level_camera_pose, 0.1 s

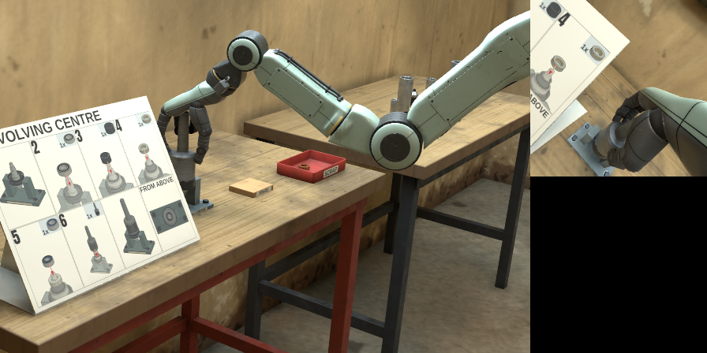R -133 550 1753, 0 100 0, -94 0 35, 48, tips 14 23 148, 32 89 150, 9 92 150, -13 48 74. Camera 1500, 2 32 95, 100 -7 0
R467637688500600500406500535048t500500500i500500500m500500500r500500500

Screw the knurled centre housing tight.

R467638689500600500413500550033t510524496i498491498m499486497r500501497
